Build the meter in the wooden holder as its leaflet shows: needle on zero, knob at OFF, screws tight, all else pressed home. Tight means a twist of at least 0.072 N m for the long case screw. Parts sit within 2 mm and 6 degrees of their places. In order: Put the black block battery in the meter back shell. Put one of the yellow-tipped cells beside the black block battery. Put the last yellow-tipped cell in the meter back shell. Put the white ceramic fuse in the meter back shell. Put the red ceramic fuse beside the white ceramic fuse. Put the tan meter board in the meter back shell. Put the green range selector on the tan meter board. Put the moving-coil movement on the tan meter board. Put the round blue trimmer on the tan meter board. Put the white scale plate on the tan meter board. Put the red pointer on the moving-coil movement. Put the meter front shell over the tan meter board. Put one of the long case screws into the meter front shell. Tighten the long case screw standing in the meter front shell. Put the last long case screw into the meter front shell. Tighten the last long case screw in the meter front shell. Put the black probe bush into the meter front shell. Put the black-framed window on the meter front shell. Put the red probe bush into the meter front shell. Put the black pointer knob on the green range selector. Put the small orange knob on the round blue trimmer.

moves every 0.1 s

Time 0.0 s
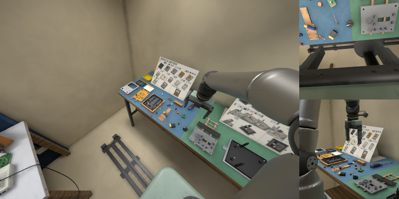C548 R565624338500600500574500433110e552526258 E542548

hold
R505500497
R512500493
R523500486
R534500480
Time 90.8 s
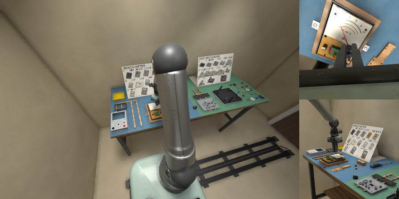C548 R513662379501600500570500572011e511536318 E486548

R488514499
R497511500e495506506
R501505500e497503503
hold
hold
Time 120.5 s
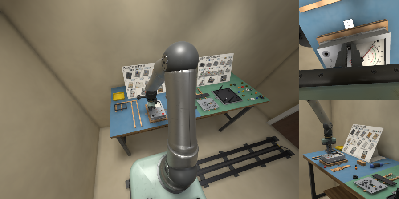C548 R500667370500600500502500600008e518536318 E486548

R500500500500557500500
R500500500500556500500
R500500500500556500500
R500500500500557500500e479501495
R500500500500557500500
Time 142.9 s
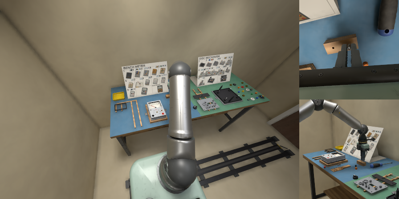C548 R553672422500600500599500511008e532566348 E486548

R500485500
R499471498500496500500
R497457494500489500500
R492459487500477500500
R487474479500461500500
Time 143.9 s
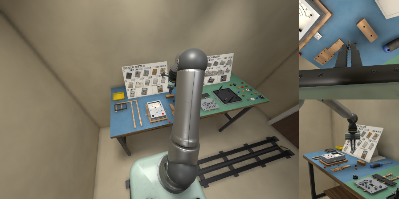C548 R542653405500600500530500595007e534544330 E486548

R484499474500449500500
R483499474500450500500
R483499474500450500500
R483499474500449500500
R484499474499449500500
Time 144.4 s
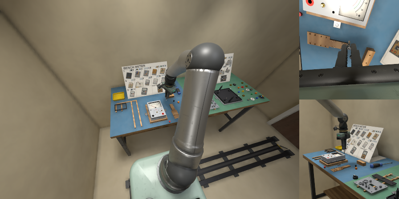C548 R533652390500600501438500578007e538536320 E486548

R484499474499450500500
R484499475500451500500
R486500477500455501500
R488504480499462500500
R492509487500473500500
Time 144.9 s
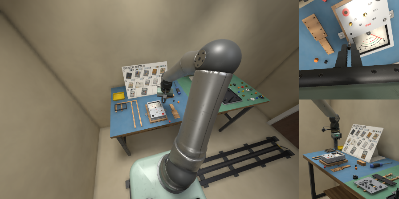C548 R525652378500600500400500508007e541532313 E486548

R495514494500487500500e511506506
R499512498e512507508
R500506500500500501500e506504504
hold
R500500500500500500500
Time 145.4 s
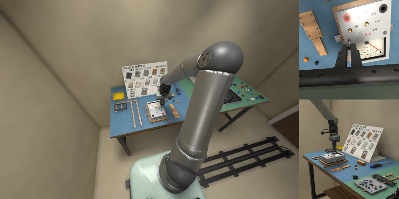C548 R523657375500600500401500490007e545534314 E486548

hold
R500501500
R501502500
R501504500e506503503
R500507499e508505505
R500507500e505505505
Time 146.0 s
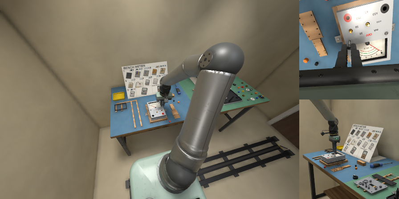C548 R524658375500600500401500490007e546536316 E486548

R500504500e502502503
hold
hold
hold
R499504500
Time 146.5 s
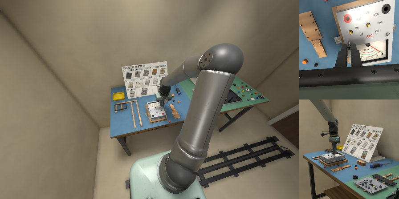C548 R524660375500600500401500490007e547536317 E486548

R499508500
R500511500
R500511500
R500510500
R500509500500504500500
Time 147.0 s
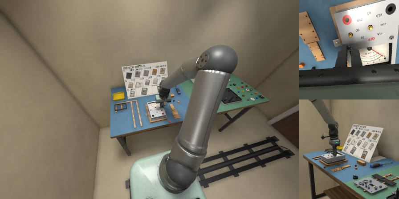C548 R523666375500600500400500490007e547539320 E486548

R500506500500524500500
R500502500500545500500
R500501500500554500500
R500501500500556500500
R500501500500557500500
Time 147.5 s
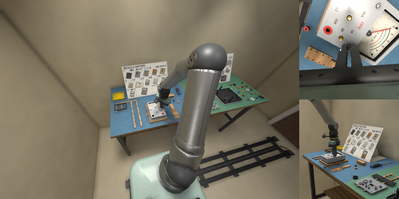C548 R523666375500600500430500571007e539537321 E486548

R500501500500557500500
R500501500500557500500
R500501500500557500500
R500501500500557500500
R500501500500556500500
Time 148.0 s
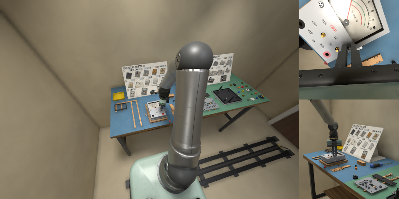C548 R523666375500600500530500595007e529536320 E486548

R500501500500556500500
R500501500500557500500
R500501500500557500500
R500501500500557500500
R500501500500557500500
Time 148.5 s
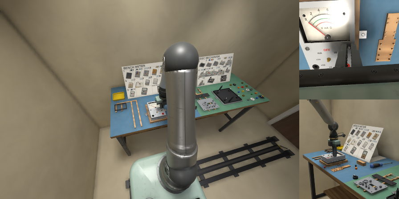C548 R523666375500600500598500518007e520536320 E486548

R500501500500556500500
R500501500500556501500
R500501500500557501500e478505500
R500501500500557500500
R500501500500556499500
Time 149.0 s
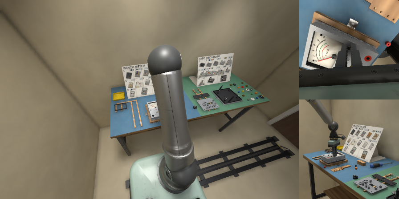C548 R523666375500600500570500429007e509538319 E486548

R500501500500556500500
R500501500500557500500
R500501500500557500500
R500501500500556500500
R500501500500556500500
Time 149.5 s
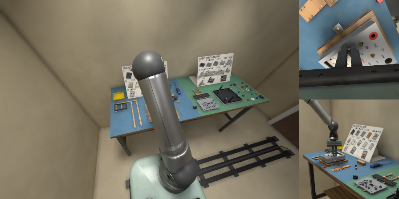C548 R523666375500600500470500405007e498541319 E486548

R500501500500556500500
R500501500500556500500
R500501500500557500500
R500501500500556500500
R500501500500552500500
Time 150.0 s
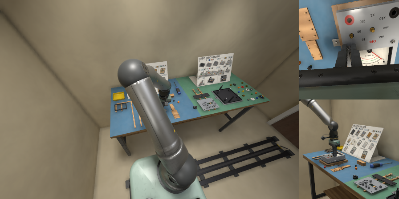C548 R523666375500600500400500492007e485548319 E486548

R500501500500532500500
R500501500500511500500
hold
hold
R500501500499499500510
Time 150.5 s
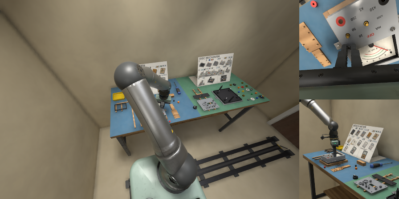C548 R523666375500600500401500512007e482550319 E486548

R500501500499499500509
hold
hold
R500500500500496500500
R500500500500476500500
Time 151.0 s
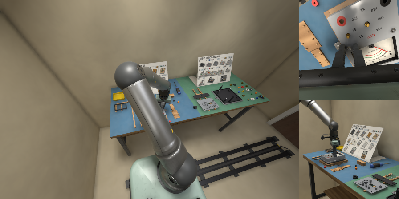C548 R523667375500600499400500503016e482550319 E486548

R500500500500454500500
R500500500501444500500
R499500500500443500500
R500500500500443500500e520490500
R500500500500443500500
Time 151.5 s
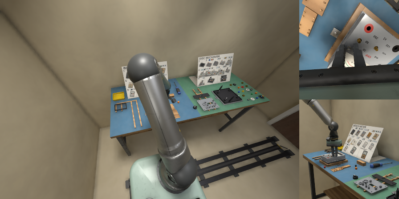C548 R523667375500600500449500414016e493543319 E486548

R500500500500443500500
R500500500500443500500
R500500500500443500500
R500499500500444500500
R500500500499444500500
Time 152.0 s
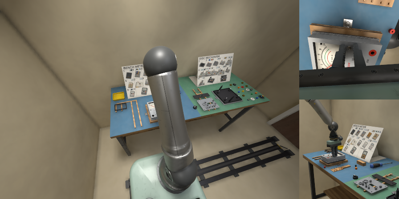C548 R523667375500600501543500410016e506539319 E486548

R500500500499443500500
R500500500500443500500
R500500500500443501500
R500500500500443500500
R501500500500444500500
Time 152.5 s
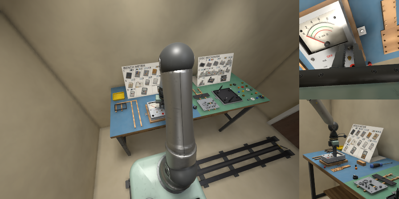C548 R523667375500600500600500509016e517537320 E486548

R500500500500444500500
R500500500500443500500
R500500500500443500500
R500500500500443500500
R500500500500443500500e514500501
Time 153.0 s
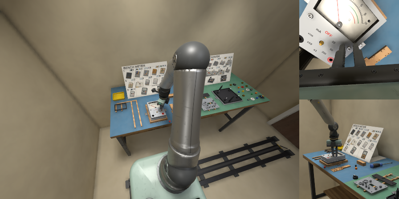C548 R523667375500600500537500593016e527536320 E486548

R500500500500443500500
R500500500500444500500
R501500500500444500500
R500500500500443500500
R500500500500443500500
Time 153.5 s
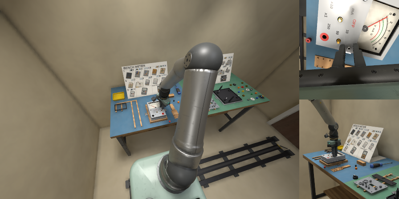C548 R523667375500600500434500575016e537537321 E486548

R500500500500443500500
R500501500500443500500
R500501500500443500500
R500500500500448500500
R500500500500468501500
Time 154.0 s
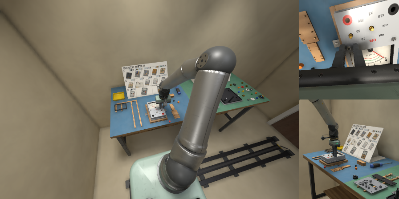C548 R523667375500600500401500483016e547540321 E486548

hold
R500500500500499500500
hold
R500500500500500500484
hold
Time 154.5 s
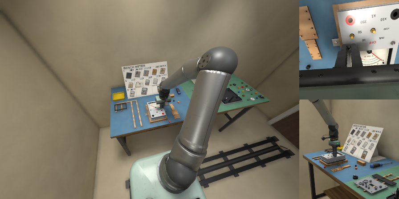C548 R523667375500600500402500479008e549540321 E486548

hold
hold
R500500500500504500500
R500500500500525500500
R500500500500546500500
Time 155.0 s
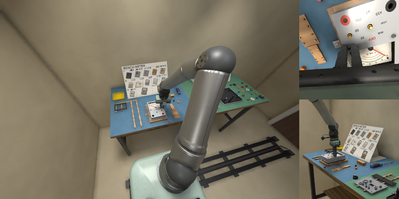C548 R523667375500600500400500506008e547539321 E486548

R500500500500555500500
R500500500500557500500
R499500500500557500500
R499500500500557500500
R500500500500557500500
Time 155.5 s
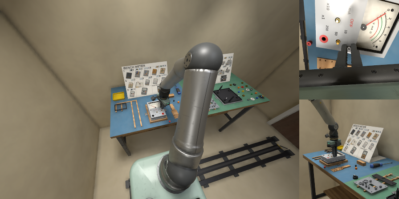C548 R523667375500600500460500591008e537537321 E486548

R500500500500557500500
R500500500500556500500
R499500500500556500500
R499500500500557500500
R500500500500557500500
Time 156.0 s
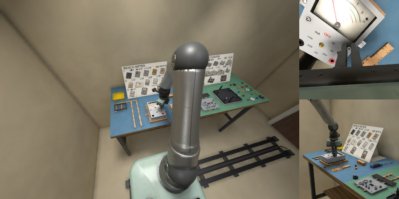C548 R523667375500600500563500578008e527536320 E486548

R500500500500557500500
R500500500500557500500
R500500500500556500500
R500500500500556500500
R500500500500557500500
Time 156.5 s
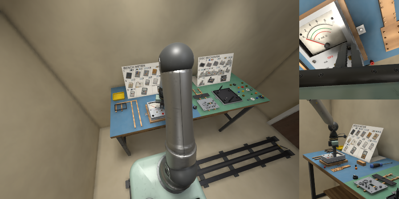C548 R523667375500600500598500479008e517537320 E486548

R500500500500557500500
R500500500500557500500
R500500500500557500500
R500500500500557500500
R500500500500557500500
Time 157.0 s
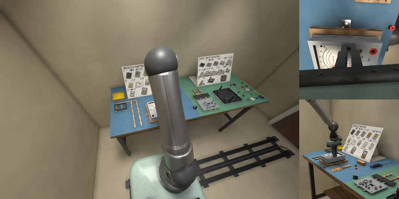C548 R523667375500600500525500403008e506539320 E486548

R500500500500556500500
R500500500500556500500e475509500
R500500500500557500500
R500500500500557499500
R500500500500557499500
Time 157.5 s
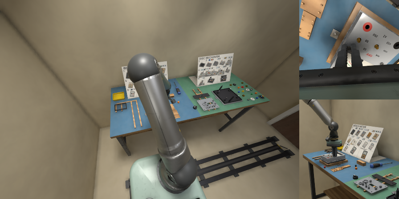C548 R523667375500600500426500433008e493544319 E486548

R500500500500557500500
R500500500500557500500
R500500500500553500500
R500500500500532500500
R500500500500510499500
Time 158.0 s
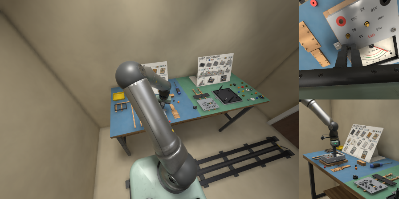C548 R523667375500600500401500511008e483550319 E486548

hold
R500500500500500500500
R500500500500500500510
R500500500500500500509
hold
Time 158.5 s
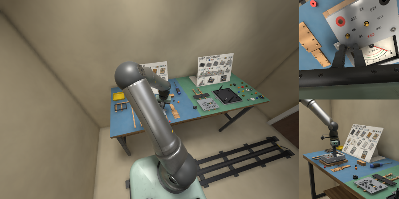C548 R523667375500600500401500511017e482550319 E486548

hold
R500500500500496500500
R500500499500475500500
R500500499500454500500
R500500500499445500500
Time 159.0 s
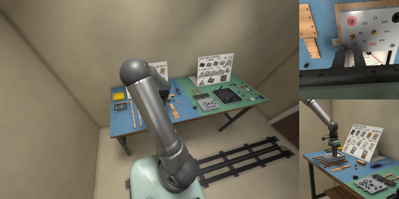C548 R523667375500600500407500464017e487547319 E486548

R500500500499443500500
R500500500500443500500
R500500500500443501500
R500500500500443501500
R500499500500443500500
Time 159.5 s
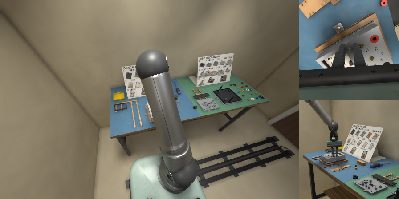C548 R523667375500600500490500400017e500541320 E486548

R500499500500443500500
R500500500500443500500
R500500500500444500500
R499500500500444500500
R500500500500443500500
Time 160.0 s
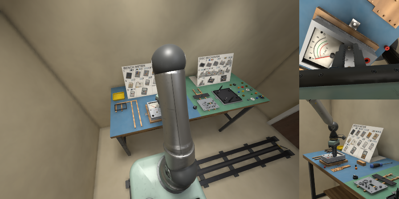C548 R523667375500600500584500446017e512538320 E486548

R501500500500443500500
R500500500500443500500
R500500500500443500500e515499501
R500500500500443500500
R499500500500444500500
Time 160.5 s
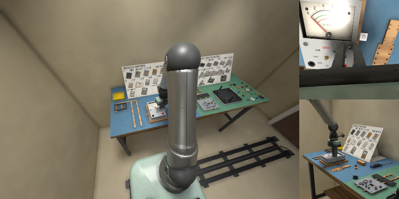C548 R523667375500600500586500551017e521536320 E486548

R500499500500444500500
R500499500500443500500
R500500500500443500500
R500501500500443500500
R500500500500443500500
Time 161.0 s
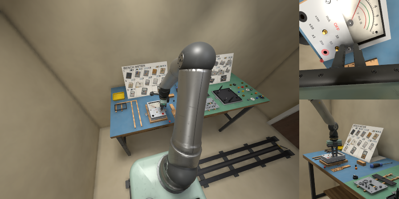C548 R523667375500600500494500600017e532537321 E486548

R500500500500444500500
R500500500500444500500
R500500500500443500500
R500500500500443500500
R500500500500443500500
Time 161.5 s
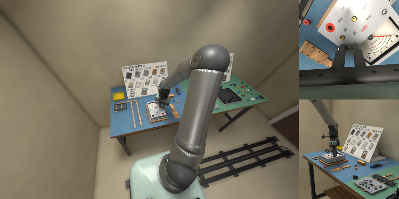C548 R523667375500600500408500540017e542538321 E486548

R501500500500443500500
R500500500500447500500e516505501
R500500500500468500500
hold
R500501500500499501500
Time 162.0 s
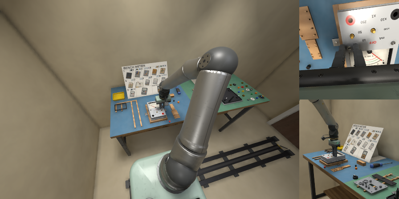C548 R523667375500600500402500479017e549540322 E486548

hold
R500500500
R500500500500500500483
hold
R500500500
hold
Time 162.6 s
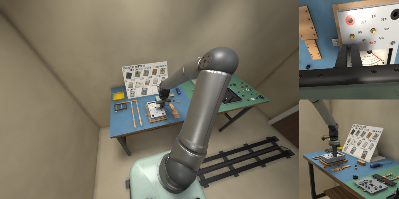C548 R523667375500600500402500479008e550540322 E486548

R500500500500504500500
R500500500500525500500
R500500500500546500500
R500500500500555500500
R500500500500557500500
